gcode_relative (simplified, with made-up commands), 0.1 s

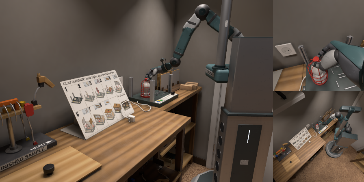R 206 595 160, -36 64 -68, 88 47 -2, 7, tips 16 33 124, 16 65 125, 7 45 62. Base. Camera -1246 591 471, 96 5 -27, 6 -100 0

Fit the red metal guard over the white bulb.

G91 G1 X0.0 Y-0.1 Z-4.1 A0.0 B0.0 C0.0 S0.0
